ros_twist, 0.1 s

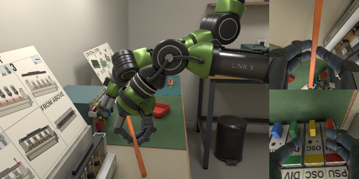R 623 -97 935, 46 0 -89, -1 100 -1, 42, tips 0 -30 146, 12 29 147, -12 29 145. L 466 162 983, 9 -24 -97, 94 34 1, 5, tips 0 11 145, 12 -11 146, -12 -11 146. Base. Camera 382 681 1286, 15 -94 -31, -99 -15 -2

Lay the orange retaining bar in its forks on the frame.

right_twist: {linear: {x: -0.126, y: -0.072, z: 0.046}, angular: {x: -0.01, y: 0.00, z: 0.13}}
right_gripper: {position: 0.060}
right_thumb: {thumb_x: 0.000, thumb_y: -0.069, thumb_z: 0.000}
right_index: {index_x: 0.000, index_y: 0.071, index_z: 0.000}
right_middle: {middle_x: 0.000, middle_y: 0.089, middle_z: 0.004}
left_twist: {linear: {x: 0.069, y: -0.137, z: 0.011}, angular: {x: 0.20, y: -0.24, z: -0.17}}
left_gripper: {position: 0.000}
left_thumb: {thumb_x: 0.000, thumb_y: 0.000, thumb_z: 0.000}
left_index: {index_x: 0.000, index_y: 0.000, index_z: 0.000}
left_middle: {middle_x: 0.000, middle_y: 0.000, middle_z: 0.000}
cmd_vel: {linear: {x: 0.003, y: -0.001}, angular: {z: 0.00}}
